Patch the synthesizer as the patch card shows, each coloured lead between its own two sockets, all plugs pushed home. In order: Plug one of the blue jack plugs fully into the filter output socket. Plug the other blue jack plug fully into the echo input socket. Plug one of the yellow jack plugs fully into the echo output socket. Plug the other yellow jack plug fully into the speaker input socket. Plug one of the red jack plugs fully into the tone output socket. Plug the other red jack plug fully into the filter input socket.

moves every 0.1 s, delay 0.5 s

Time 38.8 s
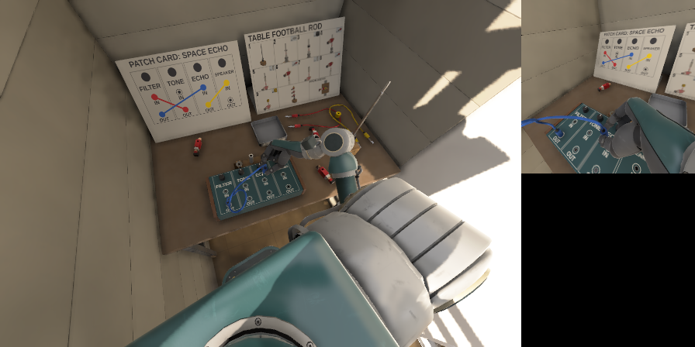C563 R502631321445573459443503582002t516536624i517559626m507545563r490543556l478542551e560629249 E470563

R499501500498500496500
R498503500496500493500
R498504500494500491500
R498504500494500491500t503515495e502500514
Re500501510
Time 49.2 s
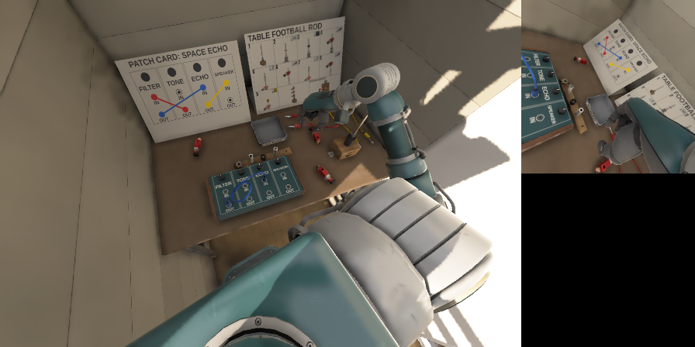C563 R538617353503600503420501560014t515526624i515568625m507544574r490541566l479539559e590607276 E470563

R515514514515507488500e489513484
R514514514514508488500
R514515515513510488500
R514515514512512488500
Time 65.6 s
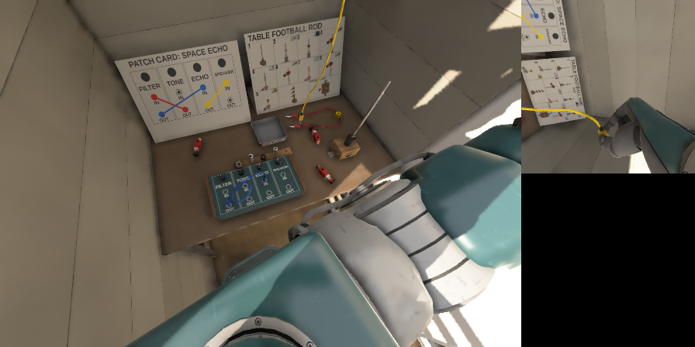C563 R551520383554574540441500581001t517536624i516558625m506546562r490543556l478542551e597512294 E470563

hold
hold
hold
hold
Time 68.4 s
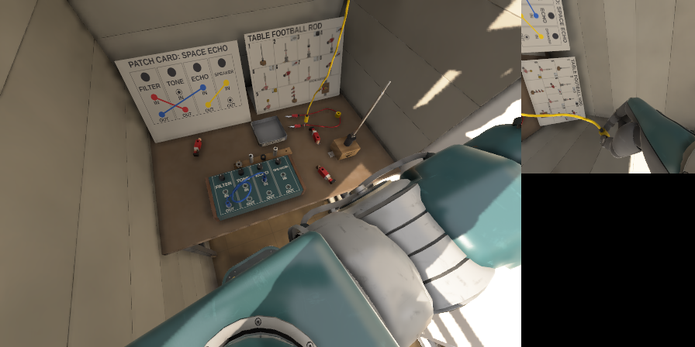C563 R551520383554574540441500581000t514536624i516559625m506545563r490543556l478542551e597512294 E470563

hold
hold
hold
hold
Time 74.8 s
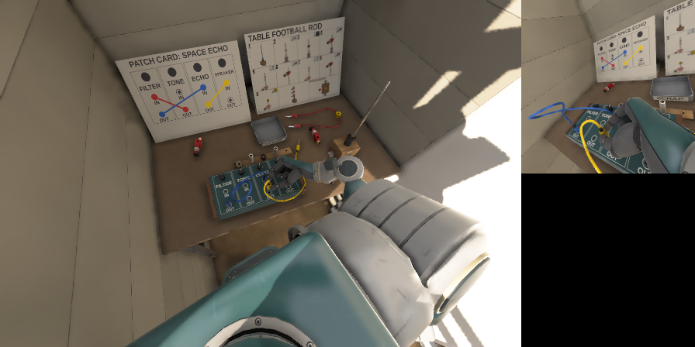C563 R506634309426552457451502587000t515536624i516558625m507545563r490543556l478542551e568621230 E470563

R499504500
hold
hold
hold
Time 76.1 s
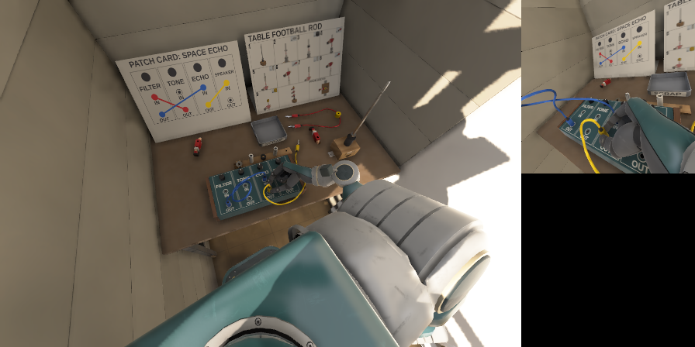C563 R507641310428555458451502587000t516536624i516558625m507545563r490543556l478542551e572619230 E470563

Rt501531485i503470484
Rt502531485i505471484
R499502499t501516494i503485494
R499500499t501500500i500500501
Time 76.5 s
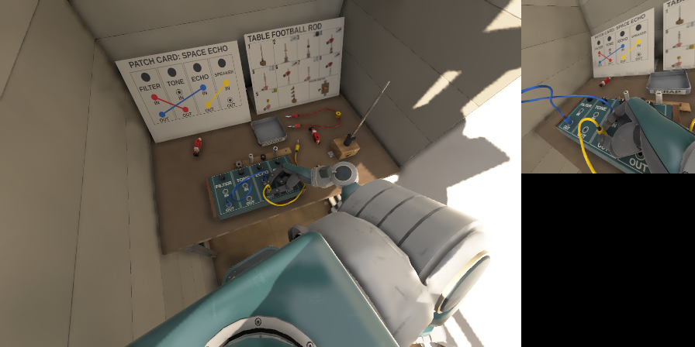C563 R507643310428555458451502587000t518537624i519558625m507545563r490543556l478542551e571619230 E470563

Rt500499500i500501500
R498499500t500499500i499501500
R497494498502500498500t500498500i500501499
R496484497505500495500t500498500i500502500
R495482496505500494500t500498499i499502499
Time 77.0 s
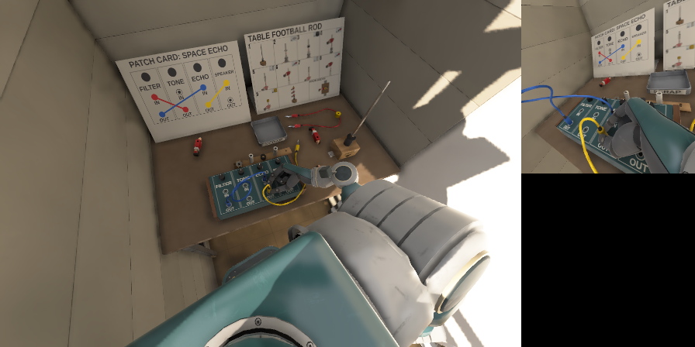C563 R507643310428555458451502587000t518536624i518558625m507545563r490543556l478542551e571619230 E470563

hold
R499497499501500499500t499498500i499501500m500499505r500499502l500499501
Rt498498501m500499504r500498506l500498505
Rt498503501i500499501m500499510r500497510l501498509
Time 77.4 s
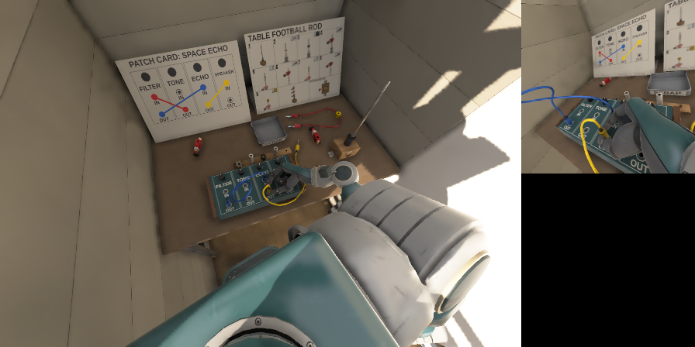C563 R506642309429557459451501587005t518533624i517561625m507545563r490543556l478542551e572619229 E470563

Rt498504500i499497500
Rt499506500i500496500
Rt499505500i500496500
Rt500504500i501496500
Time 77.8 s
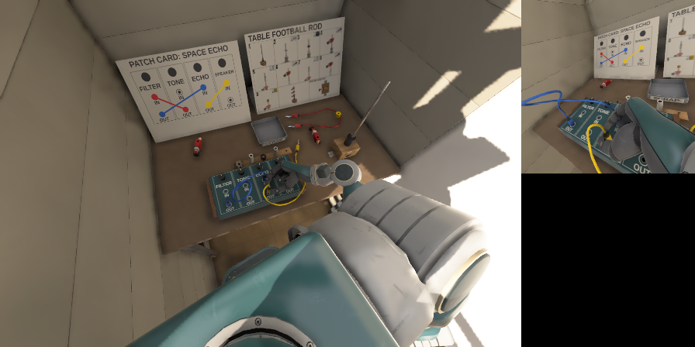C563 R506638309432562461451500587007t517531624i516563625m507544565r490543557l478541551e573617229 E470563

Rt500505500i500496500
Rt500505500i500495500
Rt500502499i500498499
Rt501511497i502489497m500500499r500500499l500500499
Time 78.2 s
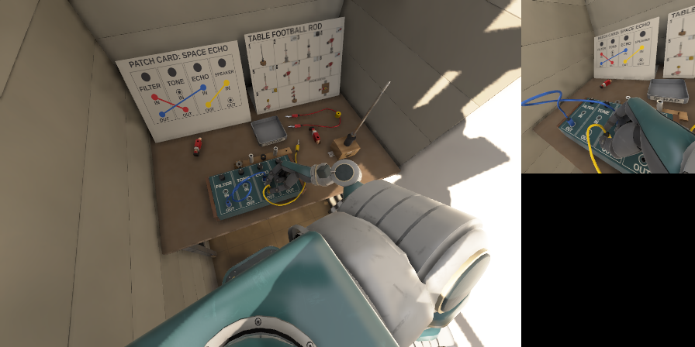C563 R506638309432562461451500587001t515536624i516560625m507543574r490540566l479539560e573617228 E470563

Rt502518493i503482493m500500497r500500497l500500497
Rt502522491i504478491l501500497
Rt502522491m500500497r500500497
Rm500500497r500500497l501501498
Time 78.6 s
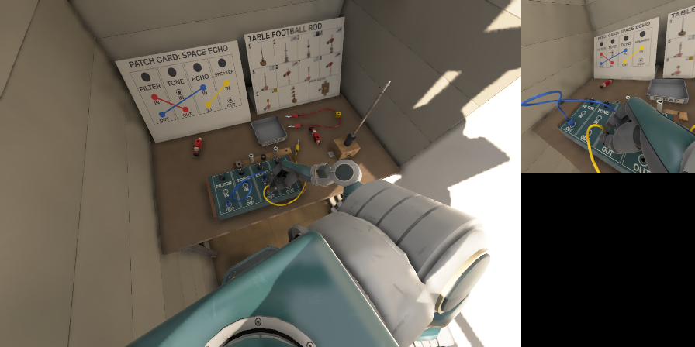C563 R506638309431562461451500587000t515539625i516557626m507543574r490540566l479539560e573617229 E470563

Rm500500497l501500498
Rm500500497r500500497l500500498
Rm500500497l500500498
Rm500500497r500501497l500500498
R499501500
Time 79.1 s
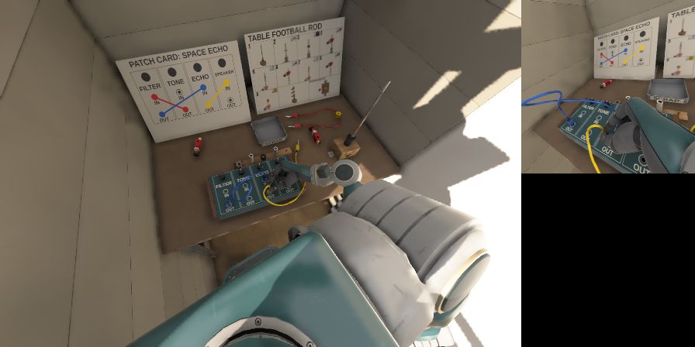C563 R506638309432562461451500587000t515540625i516556626m507543570r490540562l479540556e573617229 E470563

R499505500m500501497r500501498l500501498
R499510500
R499514499
R499517499r500501499l500501499
R499516500
R499517500
Rr499501499
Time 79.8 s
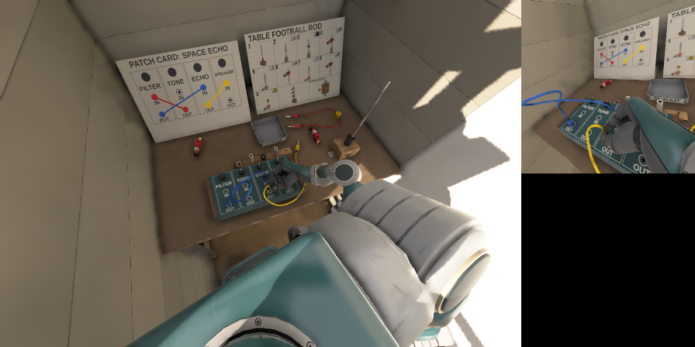C563 R506638309431562461451500587000t515540625i516556626m507544565r490541558l479540553e573618229 E470563

R500514499
hold
hold
R499506499t497519492i502484493m500500501r500500501l500500501
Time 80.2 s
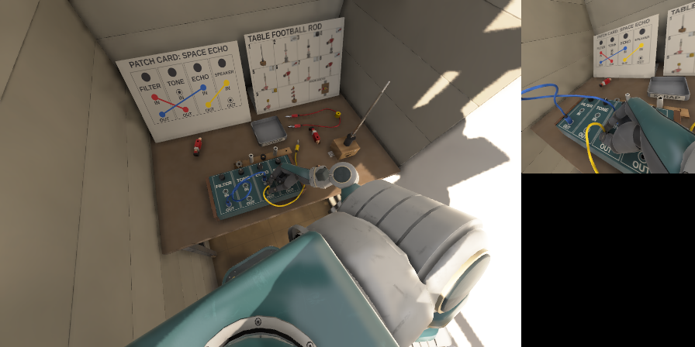C563 R506642309431561462451499587000t518540625i517555626m507545563r490542556l478541551e572618229 E470563

R499501500t496507496i500496497m500499505r500500503l501498502
R499500500t495493499i498509500m499501507r500498508l500499504
Rt496489500i498513501m499499510r500499505l501499505
Rt496488500i498514502l500499503
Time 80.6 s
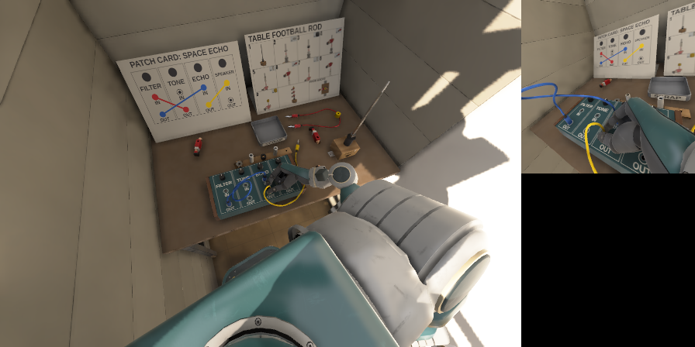C563 R506642310430561462451498587000t520539625i517553625m507545563r490542556l478542551e572618229 E470563

R499499500t497490500i499508501r500500502l500500502
R502493501t499497500i499502500l500500502
R506486503r500500502e504499505
R509481505t501502500r500500502l501500502
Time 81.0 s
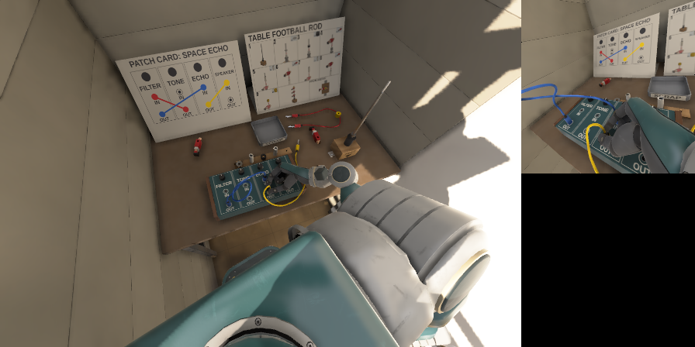C563 R506642309431562462451500587000t518536624i516557624m506545569r490541561l478540554e572618229 E470563

R509479507501499499500
R508478508503497494500t500501500
R508479510506495490500r500499501l500499501
R507481513509493487500
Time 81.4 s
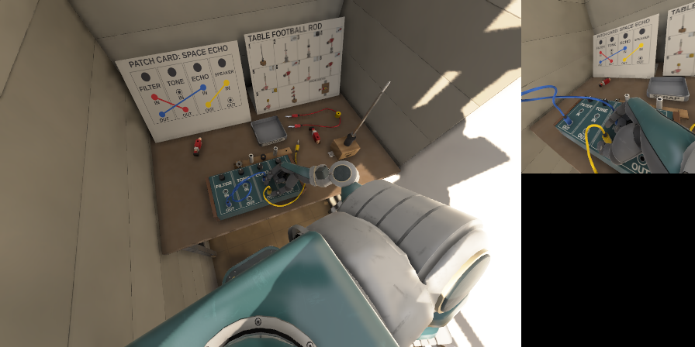C563 R506640310432562461451500587015t515525624i515567626m506543575r490541564l478540558e573618229 E470563

R507485516510492486500
R507490518510492485500
R508495519510493485500
R508499520511493486500
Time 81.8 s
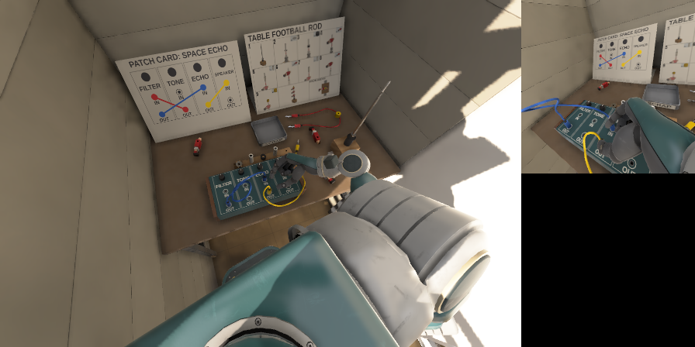C563 R510632313436566462449500586013t515527624i515567626m506543575r490541566l479540559e577617233 E470563

R507500520512492486500
R507501519512492486500
R507502519512492486500
R508504518512493487500
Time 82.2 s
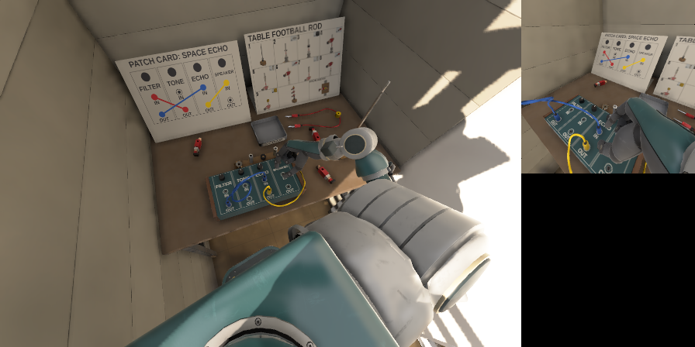C563 R514627319455582466440500580013t515527624i515567626m506543575r490540566l478539560e585614246 E470563

R508505518513493488500
R508506517514492488500e503495510
R508507518514492488500
R507509517514492488500
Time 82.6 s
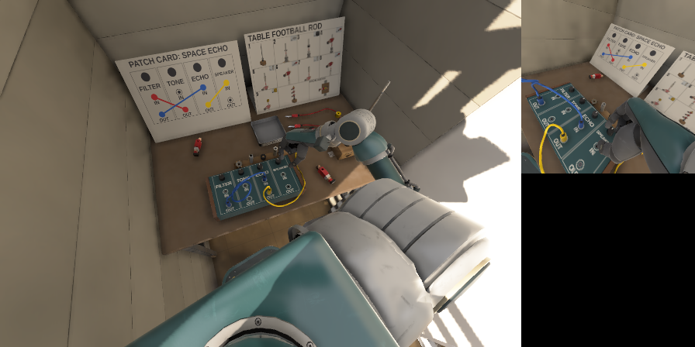C563 R519628328475594476431501573013t515527624i515567626m506543575r490540566l478539560e590610258 E470563

R507510516514493489500
R507511515514493489500
R507512515515493490500
R507513514515492490500
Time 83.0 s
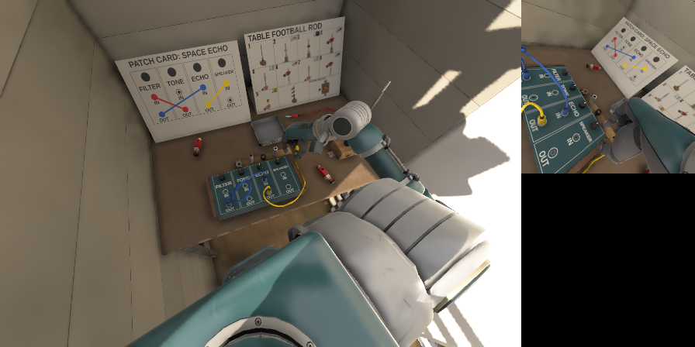C563 R523630336494599492424501565013t515527624i515567626m506543575r490540566l478539560e593606264 E470563

R507515513515492490500
R506517512516493490500
R505518511516493491500
R505519509515493492500
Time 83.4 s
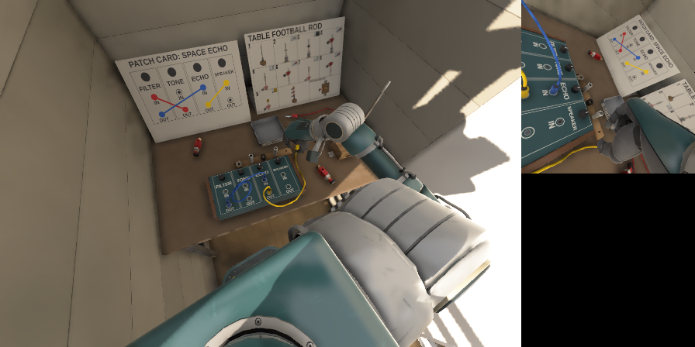C563 R527635344510599511418502557013t515527624i515567626m506543575r490540566l478539560e594605266 E470563

R505520508513494493500
R503520506509496496500
R502518504505498498500
R501511502
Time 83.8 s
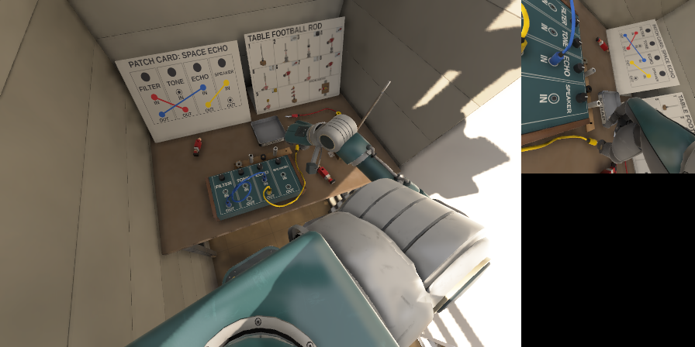C563 R530641350521592533412503548013t515527624i515567626m506543575r490540566l478539560e595605264 E470563

hold
R499499500501500500500
hold
R499500499
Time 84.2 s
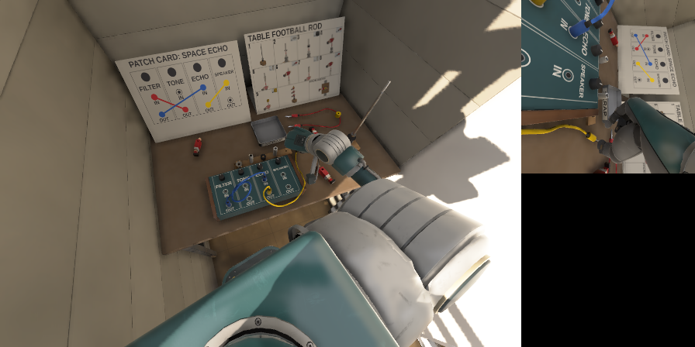C563 R532649354525584549409503542013t515527624i515567626m506543575r490540566l478539560e594606259 E470563

hold
hold
R501506503t500501500i500499500
R503512507500499500500t501507499i501493499m500500499r500500499l501500499
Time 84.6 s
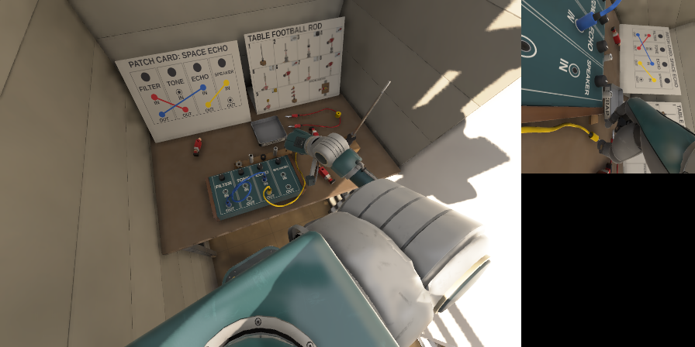C563 R533650355525583550409503541013t515527624i515567626m506543575r490540566l478539560e593607258 E470563

R505516510t500502500i500498500l501500500
R505516511500499500500
R504514509
R502511506t500502500i500497500m500500501
R501509502t500504500i501495500e497503501
R500507500t500505500i501495500e497503499
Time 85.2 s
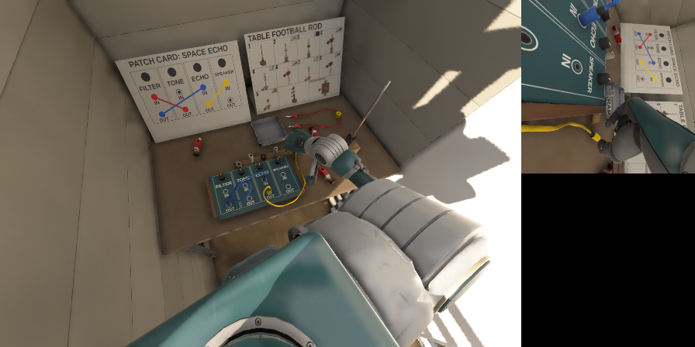C563 R533653356525583550409503541010t515529624i515565625m506543574r490540566l479539560e593607259 E470563

R499504499t500505500i501495500e499501499
Rt499500500i501495500e500500501
Rt501507497i501492497m500500499l500500499
Rt502516494i503485494m500500497r500500497l500500498
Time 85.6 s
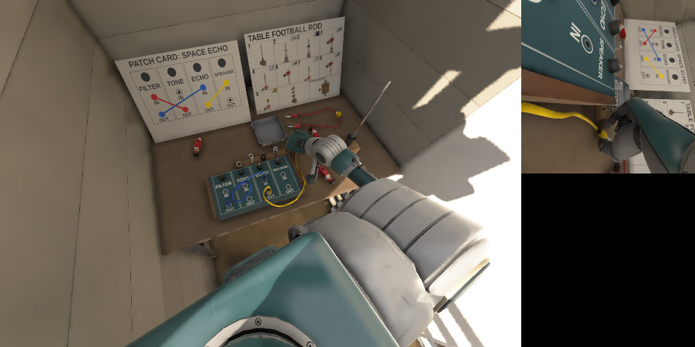C563 R535659360525583550409503540009t515530624i515564626m506543574r490540566l479539560e593607262 E470563

Rt503523491i504479490l501500497
Rt502521492m500500497r500500497
Ri503479491m500500497r500500497l501501497
Rm500500497
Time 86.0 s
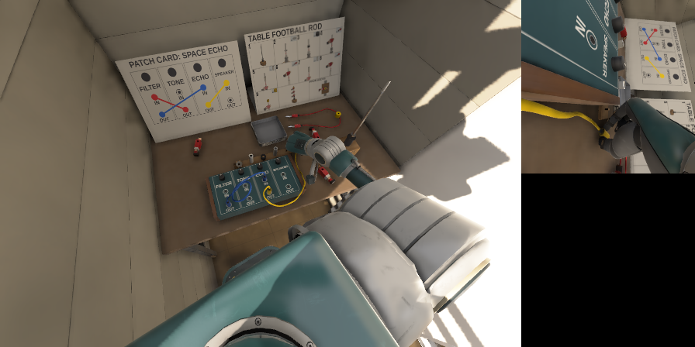C563 R535660361524583551409502540003t515533625i516559626m506543575r490540566l479539560e592608262 E470563

R501503496t504520492m500500497r500500497l500500498
R501502496t508520492i494482491m500500497r500501497l500500498
R502496497t508518494i493487494m500500497l500500498
R501490498
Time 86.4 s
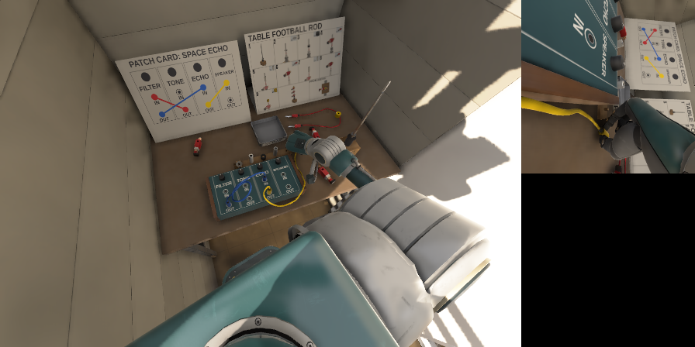C563 R535660361524582551409502540000t515536623i518558625m506543572r490540563l479539557e592608262 E470563

R499483499t509514495i497486493m500500497r500501498l500501498
R499482499t509508498i498491496
R499487499t508506499i499492497m500501498
R500494499t505507499i501491497r500501499l500501499
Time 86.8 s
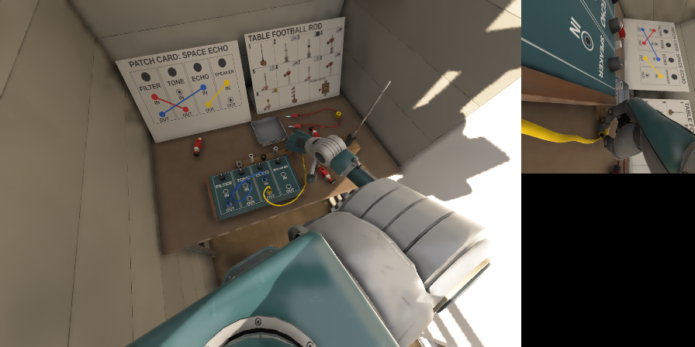C563 R535659360524583551409502540000t508538622i525552624m506543568r490540559l479539554e592608262 E470563

Rt501509498m500501499
Rr499501499
hold
hold
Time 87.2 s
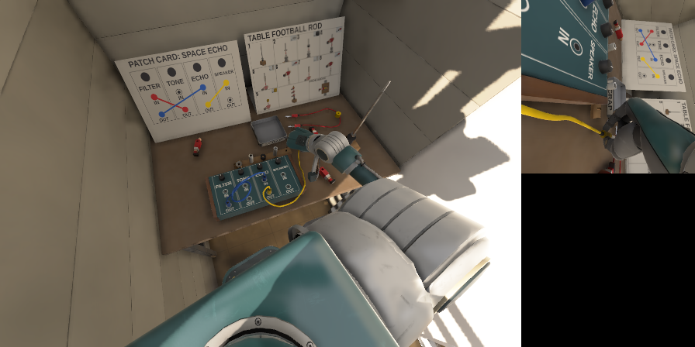C563 R535654360524583550409502540000t509536623i517557625m506543564r490541557l478540552e594606262 E470563

R499490499t501511496i502490496r500501500
R499480499499500500500t499514495i502487495
R499473499496502502500
R499472499491505504500t502514496i502486495
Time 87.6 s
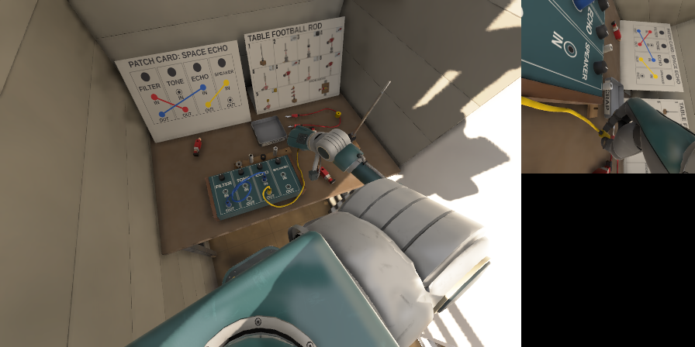C563 R535652360525583550409503540001t510534624i516556625m506545563r490542556l478541551e594605262 E470563

R499473499487508506500
R498474499485509508500
R498476498485509509500e500495517
R498477497485509509500t509511496i501492496
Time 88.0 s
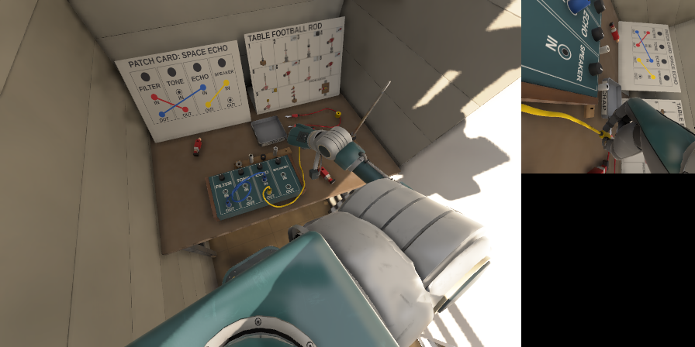C563 R535649360525583550409503540000t508536623i517556625m506545563r490543556l478541551e595604263 E470563

R498478496485510509500t508495504i498508504m500499512r500497510l501498509
R498478495485510510500t508497504i499506504
R497479493485509510500t507499503i499504503m500500509
R496480491485509510500t505506498i500496498m500500502
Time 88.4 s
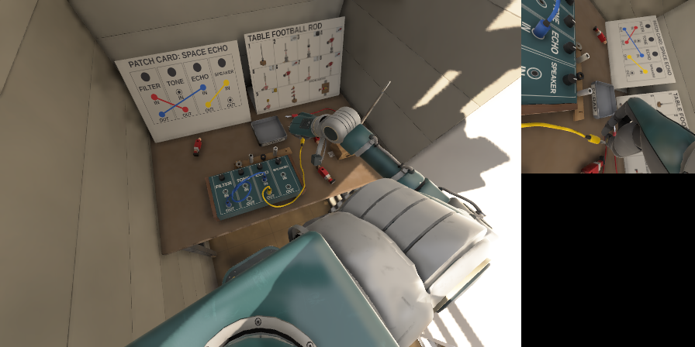C563 R535638359521592534413502548000t507544621i518547622m506545563r490543556l478541551e598600270 E470563

R496483491487508510500t504521491i503480491m500500497r500501498l500500498
R497491494493505506500t504524489i504477489r500500497l501500497
Rt503514495i502486495m500500497r500500497
R499500498t503504499i500497499m500500497r500500497l501501497
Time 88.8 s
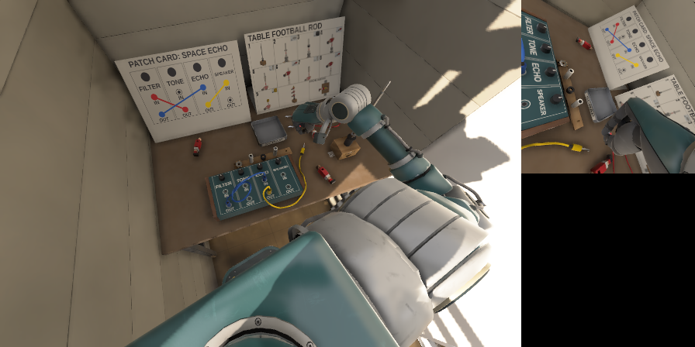C563 R534629357512599512420502559000t510541624i517551625m506543572r490540564l479539558e597598276 E470563

Rt503502499i500499499m500500497r500500497
Rm500500497r500500497l500500498
R500501499501499499500t502501499i500499500m500500499r500500499
R500504498503498498500t501494500i499506501m500500502r500500502l500499502
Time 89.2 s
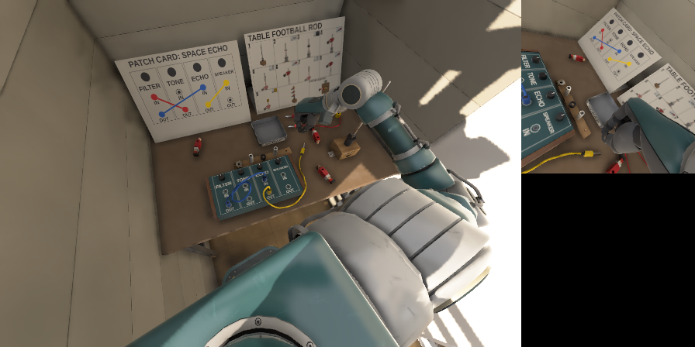C563 R532623354499600494426503567000t513543623i518550625m506544572r490541564l479539558e597598278 E470563

R501508497505496496500t501487501i498513501m500500505r500500504l500500503
R502512495508494494500t501485500i498515500m500500506r500499504l500500503
R503515495511492492500t501490500m500499503r500500502l500500503
R503518494512491491500m500500502r500500502
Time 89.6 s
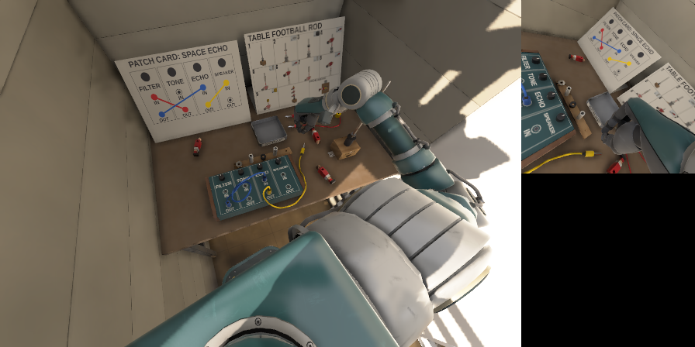C563 R532623353499600495426503567000t513541624i518552625m506544568r490540560l479540555e597598278 E470563

R502519493513491491500
R503519493513491491500
R503520493514490492500
R503520494514490492500
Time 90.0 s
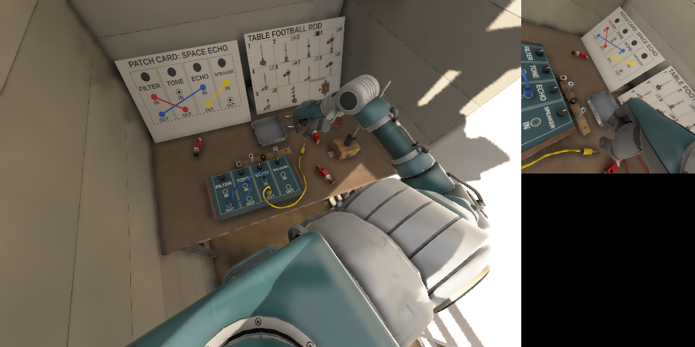C563 R533626353505600501423503563008t514530624i516563626m506543573r490540564l479540557e597598276 E470563

R503520494514491493500t500501501
R503520494514491493500
R503520494514491494500t500501500
R503518496513491495500
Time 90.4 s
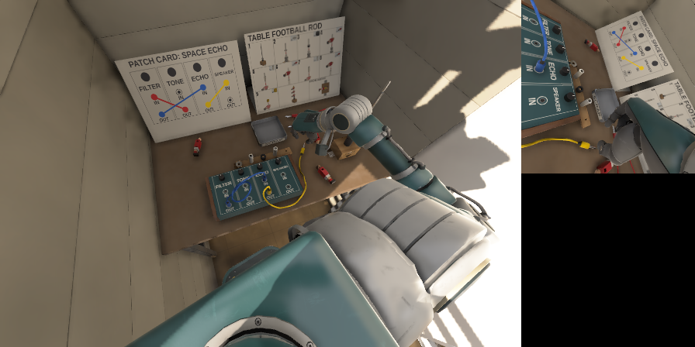C563 R535634352516597520416503554015t515526624i515568626m506543574r490540565l479539559e598600268 E470563

R503517498510493496500
R503518500
R502514501502499499500
R500507501
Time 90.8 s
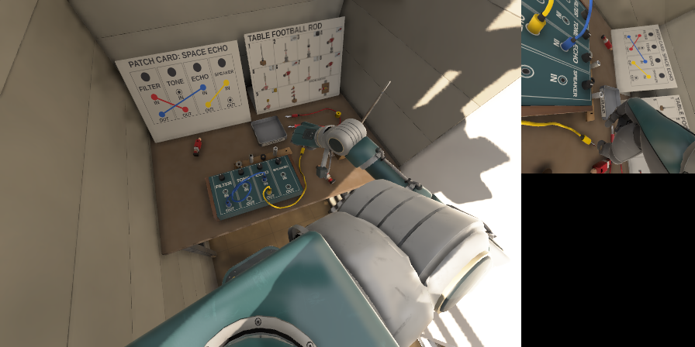C563 R536642350521589540409503542015t515526625i515568626m506543574r490540565l479539559e598601258 E470563

hold
hold
hold
hold
